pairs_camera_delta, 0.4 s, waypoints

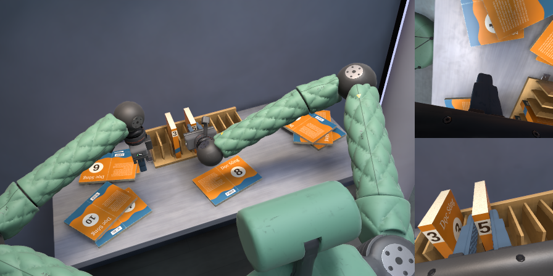R -52 -42 1461, -30 -44 85, 95 -26 19, 20. L -208 94 1266, 8 75 66, -31 -61 73, 0. Base. Camera 1067, -8 -75 -66

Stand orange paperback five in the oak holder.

R: position x=-1 y=-1 z=+5 rotation rx=+0.0 ry=+0.0 rz=-0.1 grip=+15 | L: position x=+0 y=+0 z=+0 | base forward=+0 left=+0 turn_left=+0.0
